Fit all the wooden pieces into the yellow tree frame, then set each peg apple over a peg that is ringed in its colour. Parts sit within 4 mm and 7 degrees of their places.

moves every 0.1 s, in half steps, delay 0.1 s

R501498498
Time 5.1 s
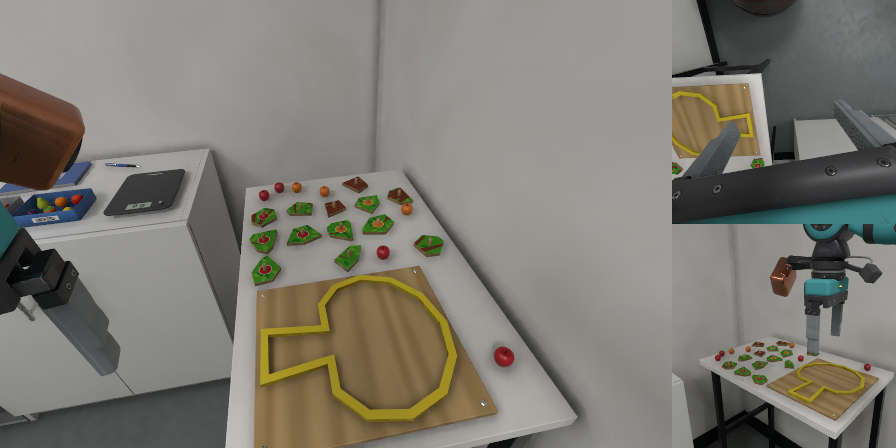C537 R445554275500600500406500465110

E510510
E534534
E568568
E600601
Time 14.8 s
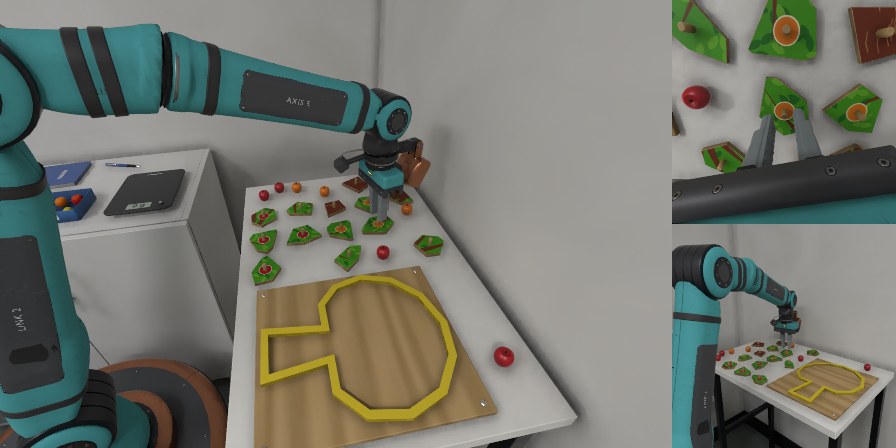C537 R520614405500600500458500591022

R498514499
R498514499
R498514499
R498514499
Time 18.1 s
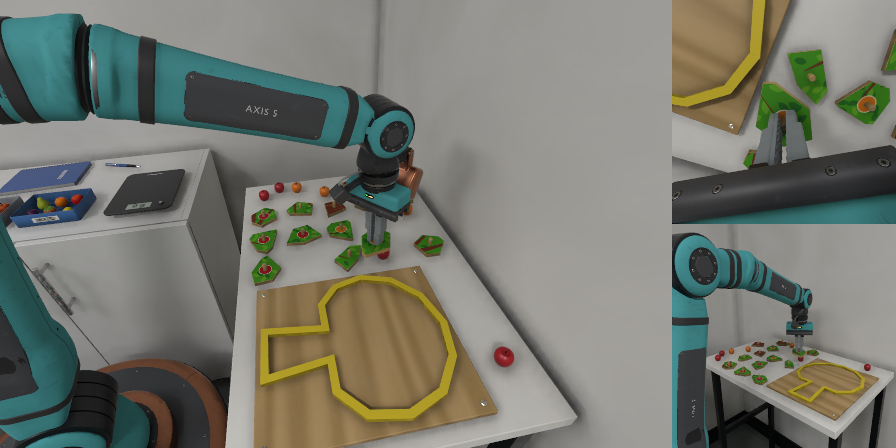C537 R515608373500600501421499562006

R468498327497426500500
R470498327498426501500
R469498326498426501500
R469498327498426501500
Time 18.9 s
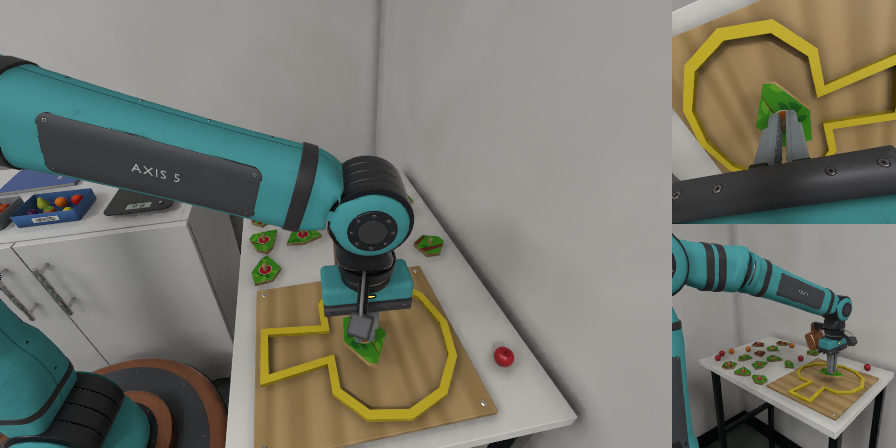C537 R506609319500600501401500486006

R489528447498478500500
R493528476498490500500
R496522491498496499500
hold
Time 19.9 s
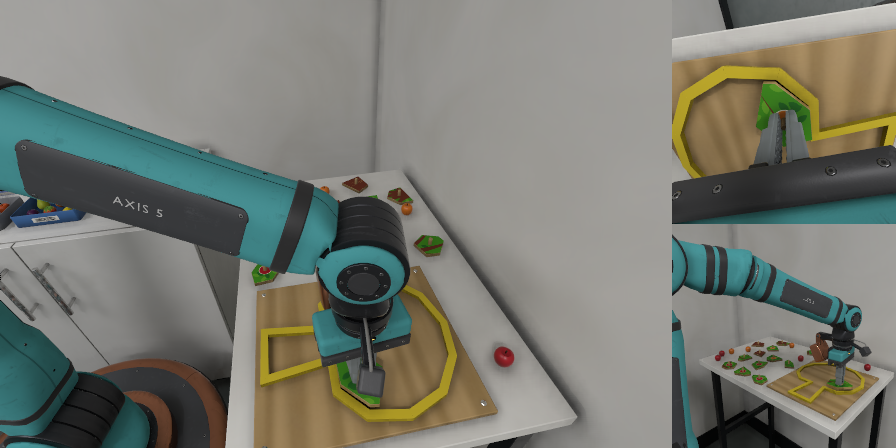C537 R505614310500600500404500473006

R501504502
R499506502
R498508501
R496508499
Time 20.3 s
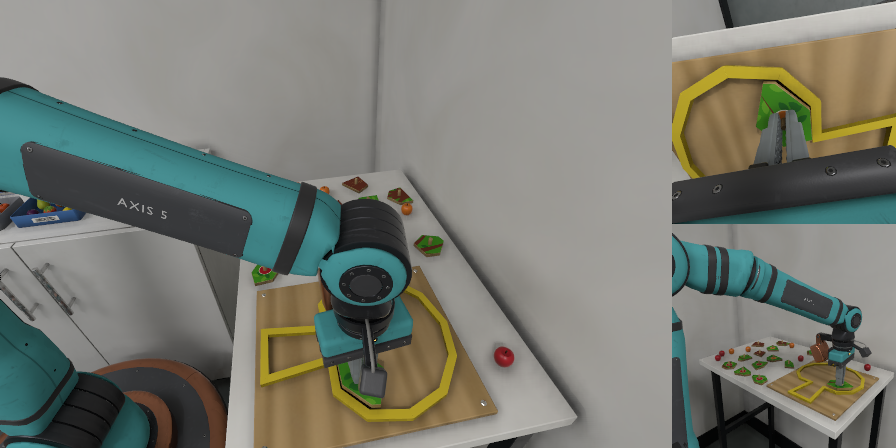C537 R505615310500600500404500473006

R497508497
R497508497
hold
R498502499
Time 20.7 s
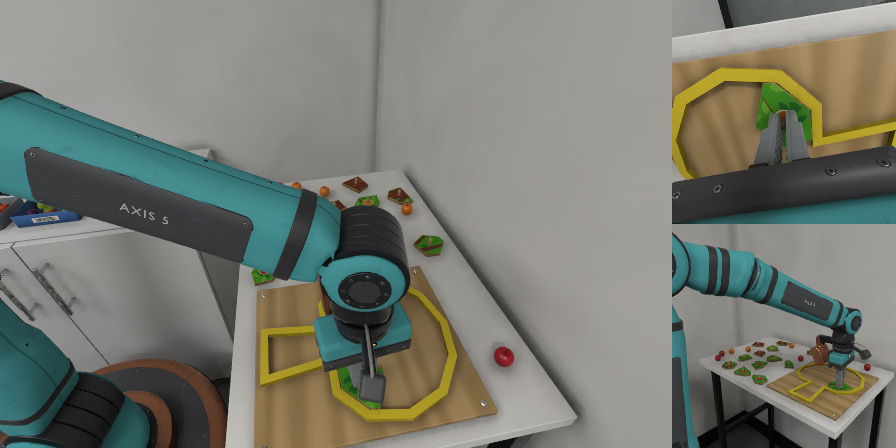C537 R505617310500600500404500473006

hold
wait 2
R498498499500498500515
hold
hold
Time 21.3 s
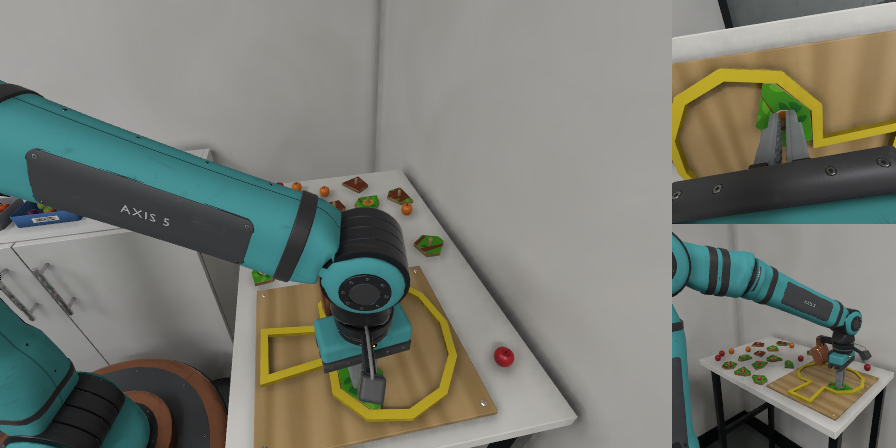C537 R505617310500600500404500473010

hold
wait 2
R498492501
R498486501
R494472507
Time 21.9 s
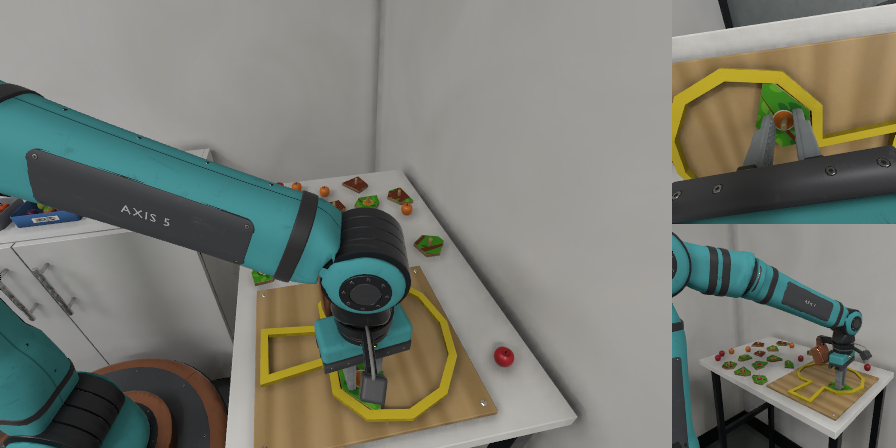C537 R505617310500600500404500472021

R491464516500502500500
R483464543
R474472576500504500500
R460484611500504500500
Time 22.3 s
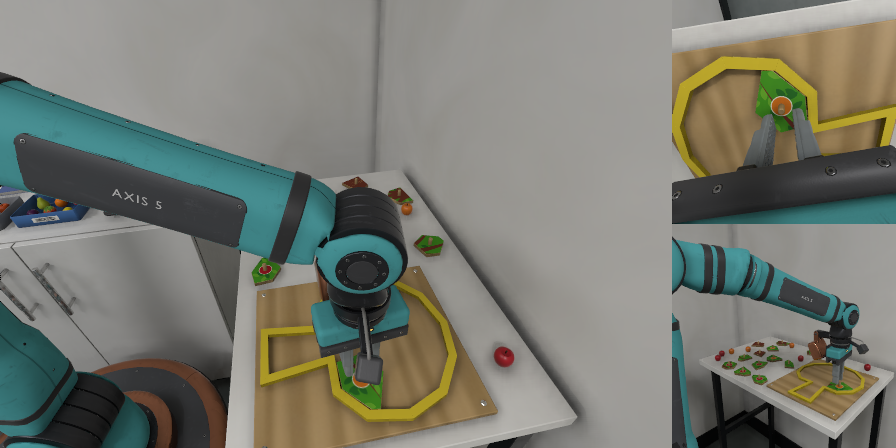C537 R504612314499600500404499473021

R451490638501506498500
R446496653501506498500
R445496661501506498500
R444498665502506500500
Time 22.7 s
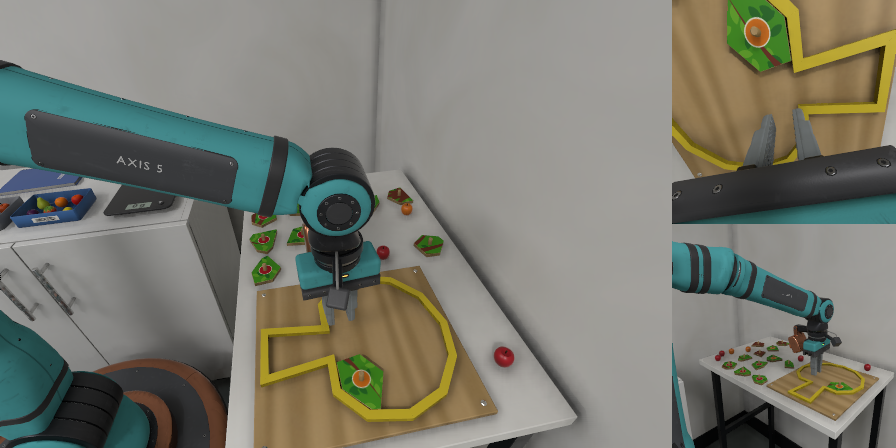C537 R497611335500600499403500476021

R443498665502506500500
R443498665502506500500
R442498665502506500500
R443500666502506500500
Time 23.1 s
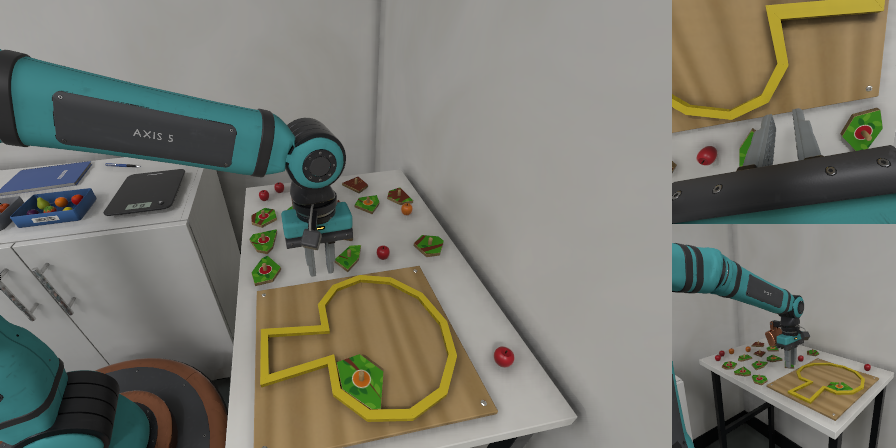C537 R488611361500600499402500479021

R444502662502506500500
R448504647502506500500
R456504626504506501500
R467502592
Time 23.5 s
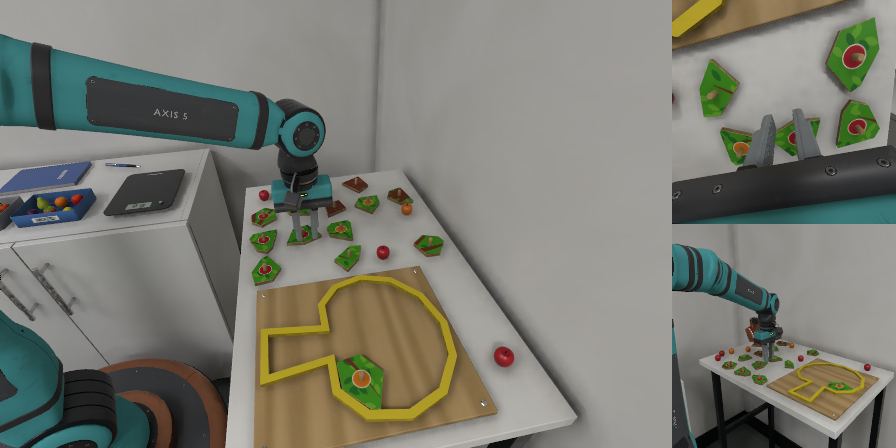C537 R480611387500600498402500483021

R480500557
R489500529
hold
hold
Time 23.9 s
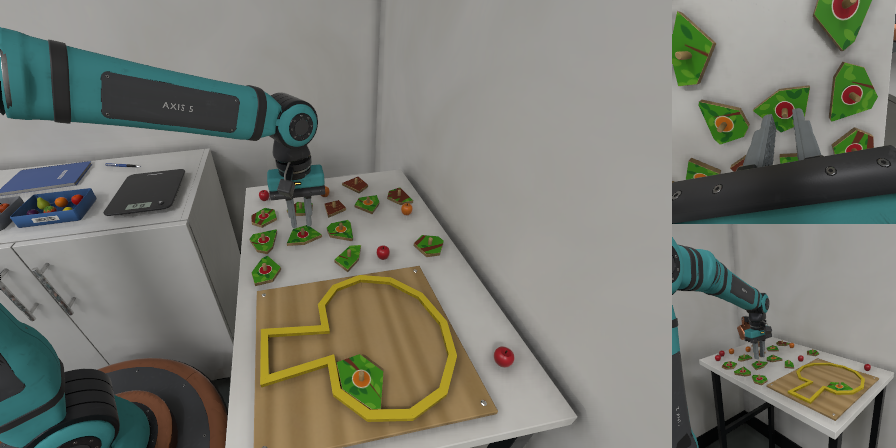C537 R477612396500600500401500484021

R498498500500500500500
R498498500
hold
R500502500
R500510500
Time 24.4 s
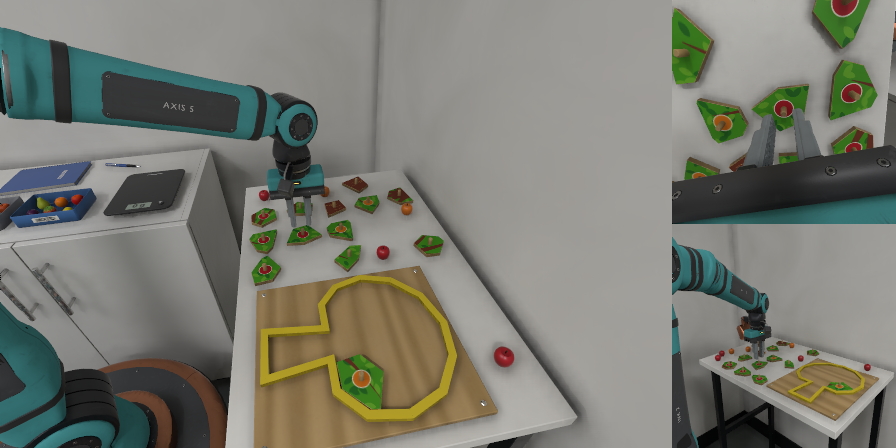C537 R476612397500600500401500484021

R500522500
R500532500
R500534500
R500528500
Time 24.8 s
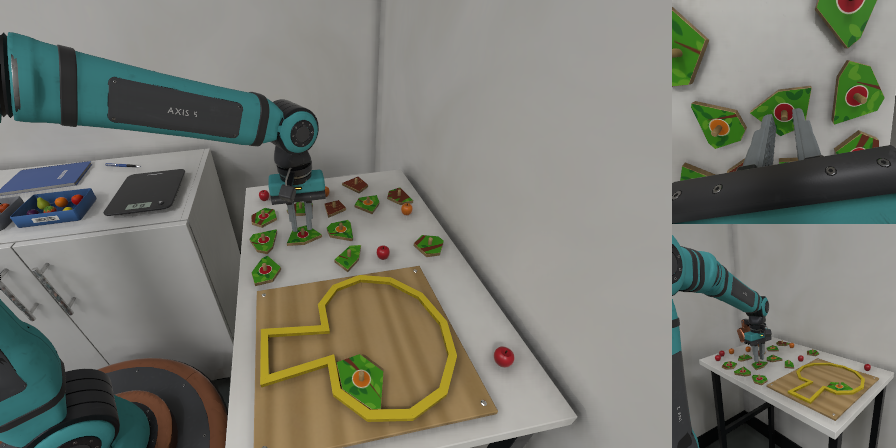C537 R477616397500600500401500484021

R498520500
hold
hold
hold
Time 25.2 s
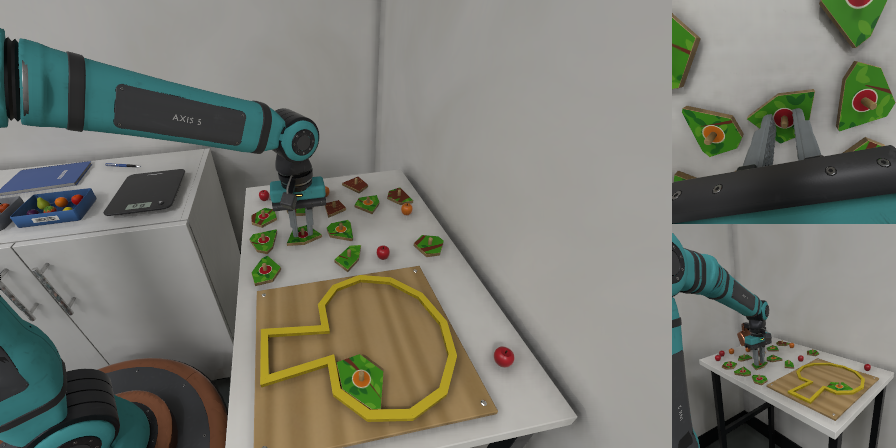C537 R477619397500600500401500484021

R500498498500500500478
hold
hold
hold
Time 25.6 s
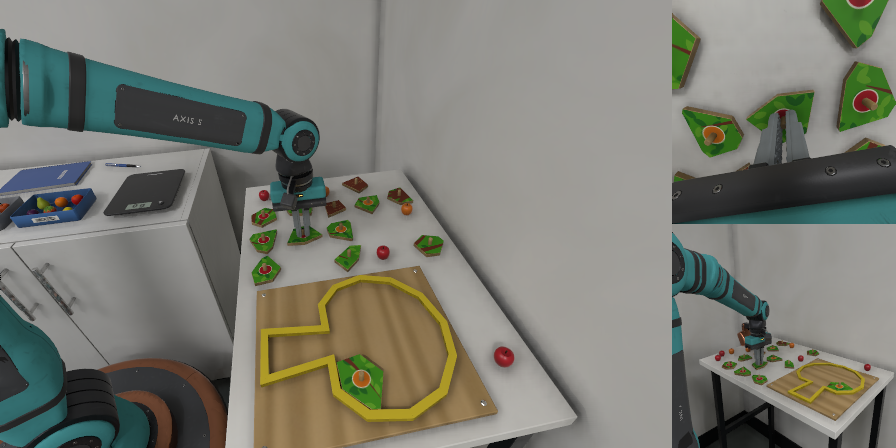C537 R477619397500600500401500484006

R498498500
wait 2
R498488500
R501476496
R507454485
R516438464
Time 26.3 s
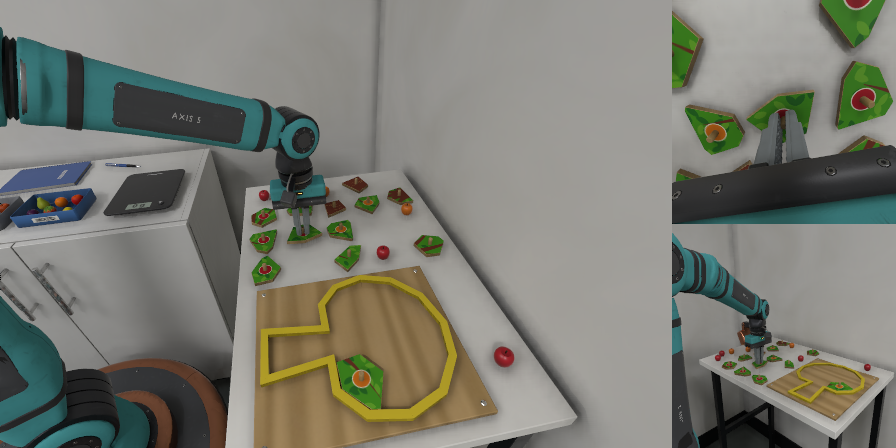C537 R477617397500600500401500484006

R532440430500502500500
R549454397
R562476368
R572490351498502500500
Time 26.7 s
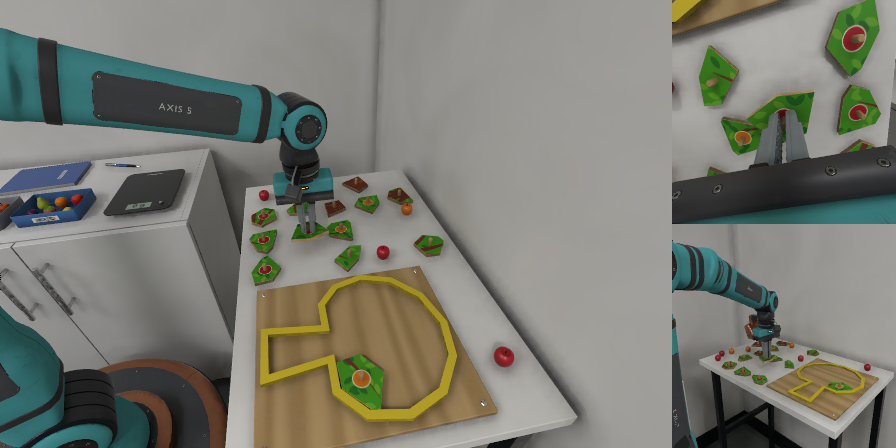C537 R483609385500600500401500485006

R575496342498502500500
R576498336
R577498336498502498500
R577498335498502498500
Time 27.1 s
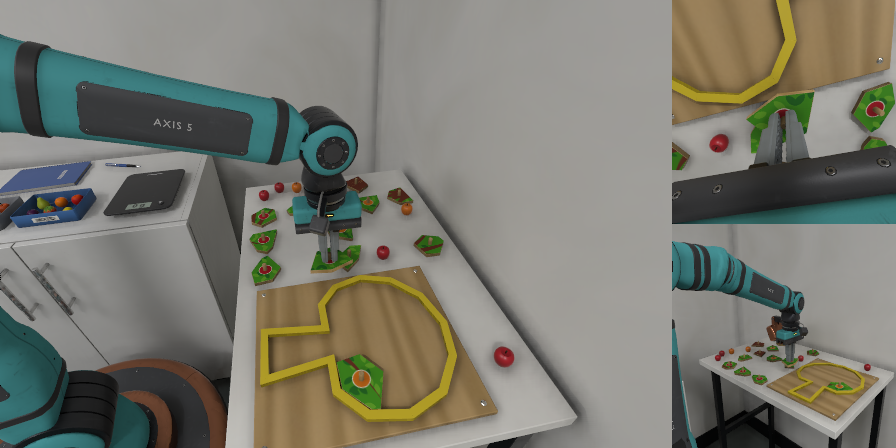C537 R495608361499600501401499486006

R578498336498504500500
R578498335
R577500337
R575500340496502497500
